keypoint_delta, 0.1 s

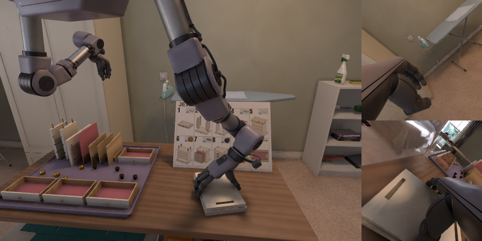R 128 497 597, 1 100 1, -99 1 -13, 96, tips 11 -27 116, 28 126 112, 5 125 114, -18 125 110, -42 112 96. L -415 155 1125, -3 99 10, -20 10 -97, 27, tips 15 -26 124, 22 -68 125, 5 -68 125, -13 -68 122, -33 -69 110. Base. Camera 1329, -1 35 94, 100 2 0

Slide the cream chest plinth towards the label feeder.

R502494499500501499500500498t500496495i500501499m500502498r500502498l500502498 L481512472506500492490500503t500500500i500500500m500500500r500500500l500500500 B500500500
